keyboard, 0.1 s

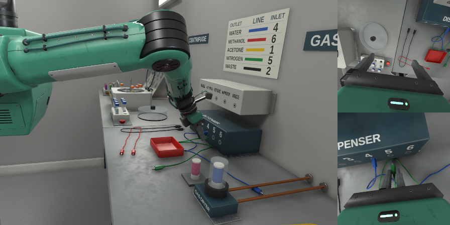R 149 305 835, 48 86 15, 31 0 -95, 14. L -38 79 1148, 0 100 0, 30 0 -95, 110. Base. Camera 360, 1 25 97, 100 -6 0

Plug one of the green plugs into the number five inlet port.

R> d6 w2 x14
